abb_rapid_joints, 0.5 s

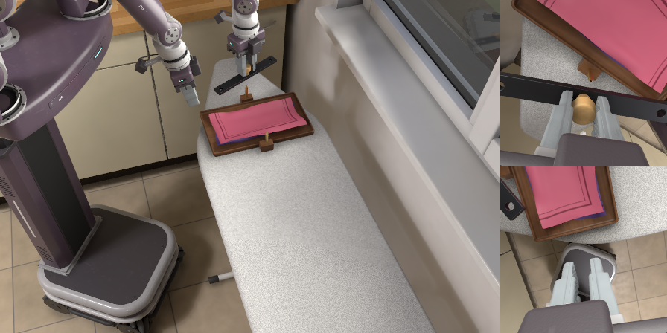R joints -47 27 39 87 -10 17 24, 365 117 1045, 17 10 -98, 53 -85 0, 16. L joints 18 36 35 83 -2 25 -47, 444 318 1005, 0 1 -100, -50 -87 -1, 25. Torso joints 889. Base. Camera 816 -769 1975, -20 60 -78, 95 32 0
T_ROB_R: MoveAbsJ [-46.5,26.7,38.9,86.6,-10.1,16.9,23.8], vmax, fine, tool0;
T_ROB_R: g_MoveTo 16.0;
T_ROB_L: MoveAbsJ [18.1,35.9,35.4,83.4,-1.5,25.0,-46.6], vmax, fine, tool0;
T_ROB_L: g_MoveTo 24.8;
Set_torso [888.8];
Set_base [0.0,0.0,0.0];

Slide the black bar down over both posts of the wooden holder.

T_ROB_R: MoveAbsJ [-46.6,26.6,39.0,86.7,-10.2,16.8,24.0], vmax, fine, tool0;
T_ROB_L: MoveAbsJ [10.1,40.1,32.5,77.8,-0.6,29.2,1.6], vmax, fine, tool0;
T_ROB_L: g_MoveTo 0.0;
